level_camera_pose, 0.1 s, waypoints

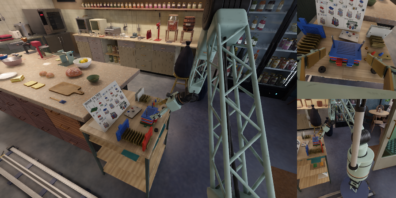R 56 702 780, -66 69 29, 39 -1 92, 166. Base. Head -16 37. Camera 1666, 0 60 80, 100 0 0
R514675445434569529539499592166 B500500500 E500500

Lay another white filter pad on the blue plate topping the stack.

R513663454434569529539499592176 B500500501 E501500
